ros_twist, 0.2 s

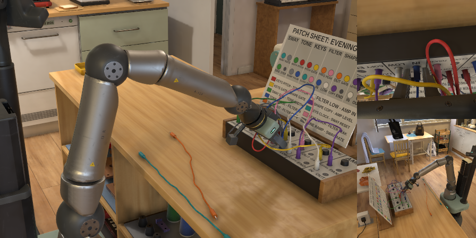R 627 -34 81, 71 -1 -71, 1 100 0, 21. Base. Camera -234 -982 677, 45 80 -39, 87 -49 0

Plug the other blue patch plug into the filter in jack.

twist: {linear: {x: -0.004, y: -0.002, z: 0.010}, angular: {x: 0.02, y: -0.03, z: 0.00}}
gripper: {position: 0.026}
cmd_vel: {linear: {x: 0.000, y: 0.000}, angular: {z: 0.00}}
